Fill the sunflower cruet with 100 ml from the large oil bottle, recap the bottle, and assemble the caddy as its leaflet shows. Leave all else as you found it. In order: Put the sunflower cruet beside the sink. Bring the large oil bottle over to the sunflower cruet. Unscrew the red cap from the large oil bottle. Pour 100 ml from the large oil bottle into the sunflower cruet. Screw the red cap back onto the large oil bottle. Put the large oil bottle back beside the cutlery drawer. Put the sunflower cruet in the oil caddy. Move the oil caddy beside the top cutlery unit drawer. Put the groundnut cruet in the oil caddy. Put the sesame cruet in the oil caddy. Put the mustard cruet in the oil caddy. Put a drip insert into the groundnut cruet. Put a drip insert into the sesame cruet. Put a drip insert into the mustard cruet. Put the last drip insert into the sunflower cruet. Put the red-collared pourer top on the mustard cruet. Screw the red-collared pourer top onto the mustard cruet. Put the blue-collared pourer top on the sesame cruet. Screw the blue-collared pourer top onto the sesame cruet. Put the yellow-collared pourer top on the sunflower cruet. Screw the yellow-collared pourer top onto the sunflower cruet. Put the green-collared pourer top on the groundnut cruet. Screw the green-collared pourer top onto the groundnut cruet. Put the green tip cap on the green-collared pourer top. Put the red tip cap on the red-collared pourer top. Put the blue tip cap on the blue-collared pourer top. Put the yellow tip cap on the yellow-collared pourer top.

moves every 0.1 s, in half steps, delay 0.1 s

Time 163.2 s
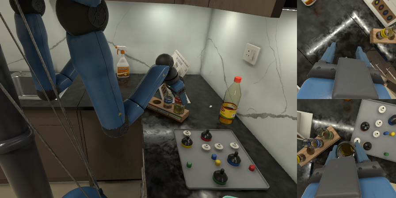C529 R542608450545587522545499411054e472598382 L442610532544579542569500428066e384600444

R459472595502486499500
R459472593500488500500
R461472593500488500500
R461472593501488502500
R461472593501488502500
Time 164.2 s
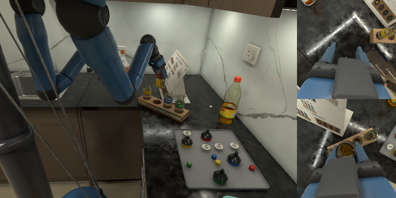C529 R521600501539587531563499422054e476585415 L442610532544579542569500428066e384600444

R494582513502492499500
R500576500502494499500
R501562496
R501544496500498500500
R499528498
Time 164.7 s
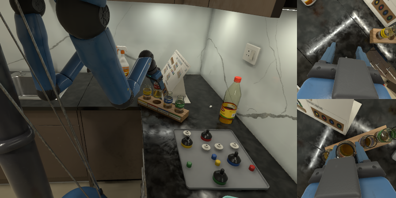C529 R520619505537586534567500426054e474588412 L442610532544579542569500428066e384600444

R499516498
R499510498
hold
R499500498
hold
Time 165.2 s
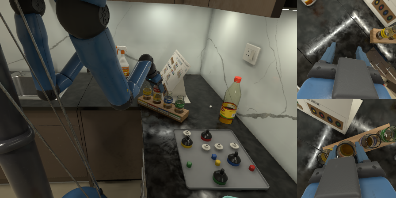C529 R520623505537587534568500426054e474588410 L442610532544579542569500428066e384600444

hold
R500498500
hold
hold
hold
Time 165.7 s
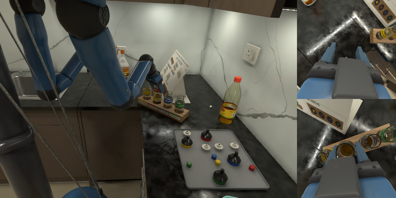C529 R520623505537587534568500426054e474588410 L442610532544579542569500428066e384600444

hold
R499510498500498500500
R499522496
R499530496
R499532498501500502500
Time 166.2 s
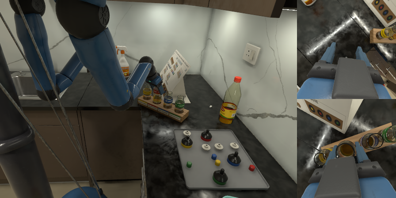C529 R520628505537587534568500427054e474589409 L442610532544579542569500428066e384600444

R499530498
R499524498
R497518499
R498512501
R500506500
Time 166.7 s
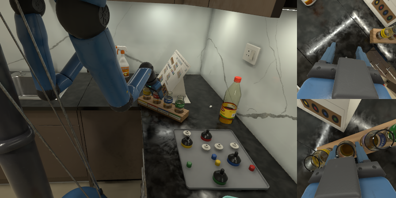C529 R520634505536587534568500427054e474589409 L442610532544579542569500428066e384600444

hold
hold
hold
R500504500500500500512
hold
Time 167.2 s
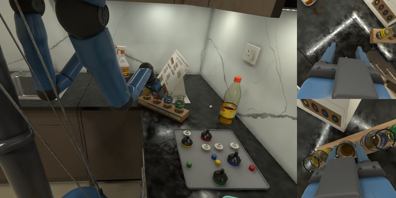C529 R520634505536587534568500427054e474589409 L442610532544579542569500428066e384600444

hold
hold
R500484500
R500456500
R501428497
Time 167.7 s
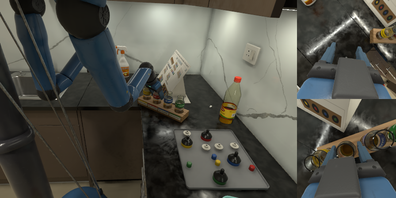C529 R520631505536587534568500427066e474589409 L442610532544579542569500428066e385600444

R503410495499502504500
R512414477496504508500
R530434450494506508500
R542468429493508511500
R551502416494508513500
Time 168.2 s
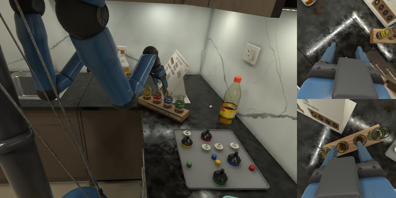C529 R525612495532590530565502424066e478589408 L442610532544579542569500428066e384600444

R553522411494510513497
R551530410492510513497
R549530411492510513500
R549530412492510513500
R550530414492510513500
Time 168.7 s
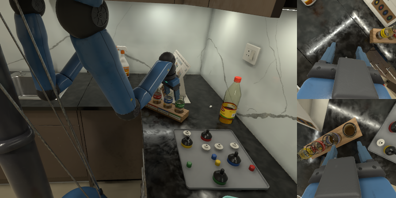C529 R540620470522595521557505418063e482592397 L442610532544579542569500428066e384600444

R550530414492510513494
R549530412490512514491
R551528410489512512500
R551528412491510511497
R549530412491510511500
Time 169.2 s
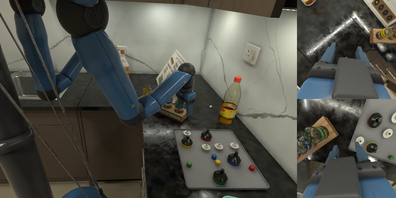C529 R552627448512598513549505413051e486593391 L442610532544579542569500428066e384600444

R549528412490510509500
R549528412490510509500
R549528417490510509500
R547526419492508507500
R542524429494506506500
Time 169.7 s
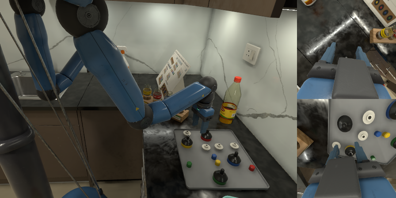C529 R567636421503600503540502408051e495591385 L442610532544579542569500428066e384600444

R534522443495504504500
R523520461496504501500
R512520479
R505516490498500501500
R501510496
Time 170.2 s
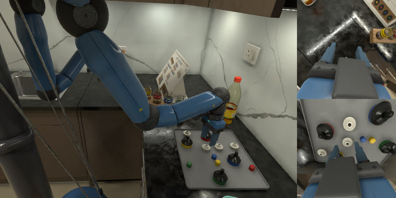C529 R573642412500600501537501407051e499590382 L442610532544579542569500428066e384600444

R499506498
R499504498
hold
hold
hold
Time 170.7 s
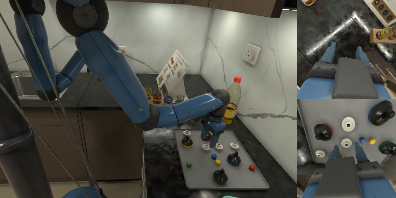C529 R573643411500600500537500407051e499590382 L442610532544579542569500428066e384600444

R499514498500502500500
R497530499
R497530499
R497522499
R497512499
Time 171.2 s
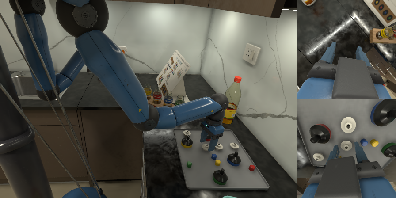C529 R573648411500600500536500407051e498591382 L442610532544579542569500428066e384600444

R500504500
hold
R500498500500500500463
hold
hold
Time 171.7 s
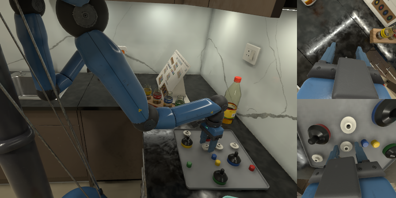C529 R573650411500600500536500407050e498591382 L442610532544579542569500428066e384600444

hold
hold
hold
hold
R500500500500500500496
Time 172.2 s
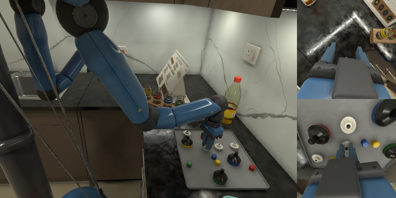C529 R573649411500600500536500407017e498591382 L442610532544579542569500428066e384600444

hold
hold
hold
hold
hold
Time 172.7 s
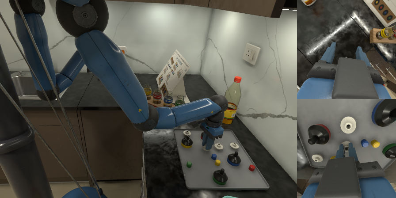C529 R573650411500600500536500407017e498591382 L442610532544579542569500428066e384600444

R499470503
R497440509
R490428533500498500500
R479428557500496500500
R473440578
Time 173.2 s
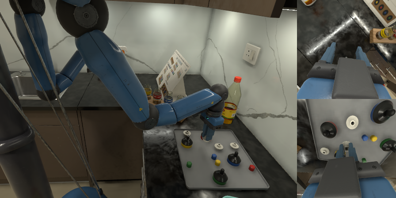C529 R571637416500600500537500407017e498590383 L442610532544579542569500428066e385600444

R470454590500496500500
R470462594500494500500
R467464593501496502500
R467462593501496502500
R467462593500496500500
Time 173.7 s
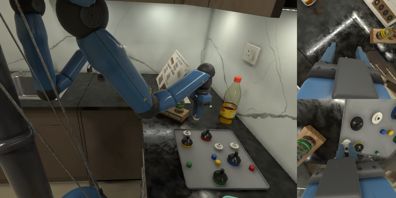C529 R562623444500600500541500409017e500585397 L442610532544579542569500428066e384600444

R468464595500496500500
R470464594501496502500
R470464590503496501500
R470466583502496499500
R475474571
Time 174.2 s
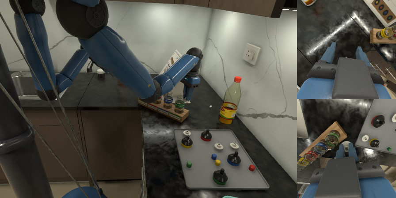C529 R554615467500600500544500410017e501578410 L442610532544579542569500428066e384600444

R481480557500498500500
R488494535
R495504516
R496508508
R497504505
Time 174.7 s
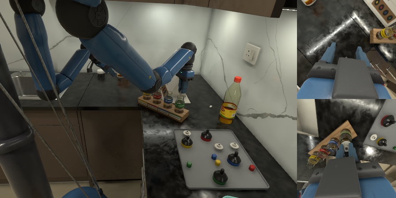C529 R550612479500600500546500411017e501572418 L442610532544579542569500428066e384600444

R499502503
hold
hold
R498510501
R498520501
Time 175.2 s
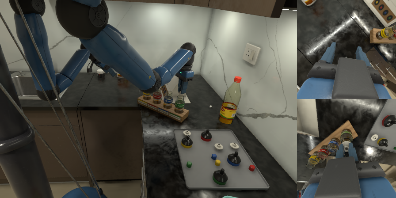C529 R550613479500600500546500411017e501572418 L442610532544579542569500428066e384600444

R498524501
R500522500
R500520500
R499516498
hold
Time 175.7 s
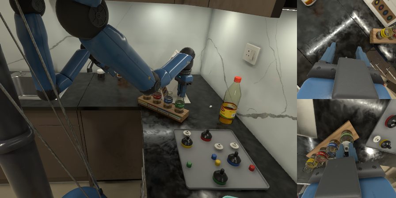C529 R549619479500600500546500411017e500573418 L442610532544579542569500428066e384600444

R500504500
hold
hold
R500504500501498502517
hold
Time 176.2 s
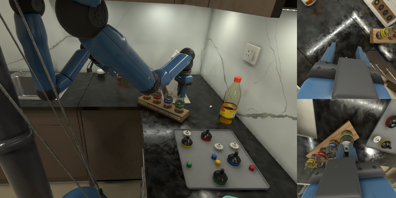C529 R549619479500600500546500411017e500573418 L442610532544579542569500428066e384600444

R499504498500500500500
hold
hold
R500502500
R500488500
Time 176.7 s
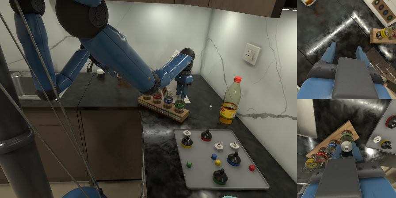C529 R549620479500600500546500411034e500574418 L442610532544579542569500428066e384600444

R501462497
R512454479
R529470448500502500500
R542496428500504500500
R546520422500506500500
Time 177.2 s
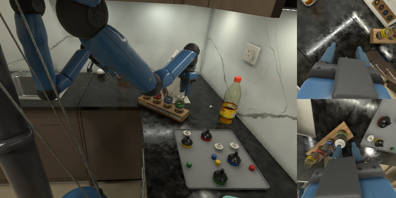C529 R555613469500600500545500411034e503575413 L442610532544579542569500428066e385600444

R547534419500506500505
R548536421500504500500
R546536422500504500509
R546538422500506500500
R546538422499506498504
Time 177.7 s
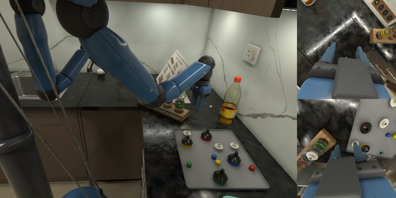C529 R568623447499600501540501408043e506581400 L442610532544579542569500428066e385600444

R545536420497504499500
R545536420500504500503
R546536422500506500500
R545536424499506498500
R542534429499504498500
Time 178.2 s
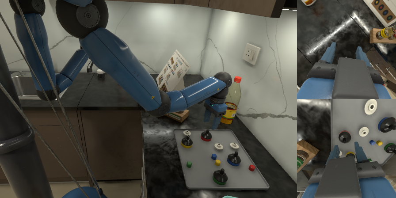C529 R581633425500600501536501407050e509582391 L442610532544579542569500428066e384600444

R535530438
R528526451499502498500
R520524466
R511520482
R504516492500500500500
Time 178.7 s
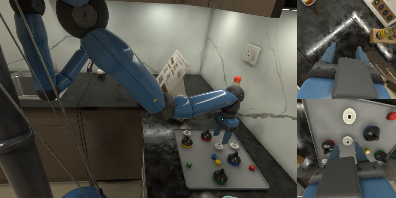C529 R588640414500600500534500406050e513581386 L442610532544579542569500428066e384600444

R501512497
R500506500
R499502498
hold
hold
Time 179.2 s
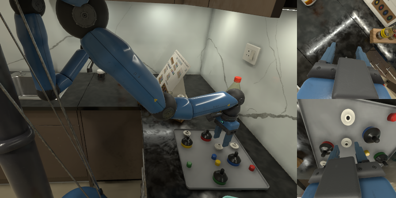C529 R588643413500600500534500406050e513581386 L442610532544579542569500428066e384600444

hold
R498518501500502500500
R498532501
R499530498
R499524498
